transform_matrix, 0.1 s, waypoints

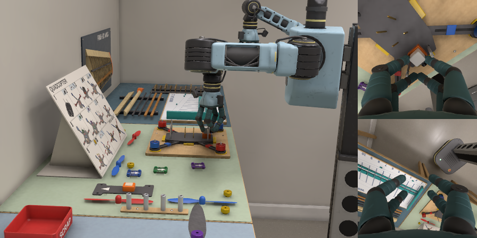R 326 -424 254, 0 0 -100, -70 71 0, 42, tips 19 -29 131, 19 29 131, -19 29 131, -19 -29 131. L 375 -3 61, -2 3 -100, -48 -88 -2, 24, tips 19 20 131, 19 -21 131, -19 -6 127, -19 7 127. Base. Camera 9 1534 509, 29 -92 -26, -95 -31 2
right matrix: -0.712 -0.702 0.003 0.326 -0.702 0.712 0.000 -0.424 -0.002 -0.002 -1.000 0.254; gripper: 0.042; thumb: 0.019 -0.029 0.131; index: 0.019 0.029 0.131; middle: -0.019 0.029 0.131; ring: -0.019 -0.029 0.131
left matrix: 0.880 -0.475 -0.017 0.375 -0.475 -0.880 0.030 -0.003 -0.029 -0.018 -0.999 0.061; gripper: 0.024; thumb: 0.019 0.020 0.131; index: 0.019 -0.021 0.131; middle: -0.019 -0.006 0.127; ring: -0.019 0.007 0.127
base: 0.000 0.000 0.000

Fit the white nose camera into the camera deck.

right thumb: 0.019 -0.030 0.131
left matrix: 0.876 -0.483 -0.015 0.376 -0.482 -0.875 0.031 -0.003 -0.028 -0.020 -0.999 0.054; gripper: 0.011; thumb: 0.019 0.007 0.127; index: 0.019 -0.002 0.124; middle: -0.019 -0.001 0.125; ring: -0.019 0.003 0.125
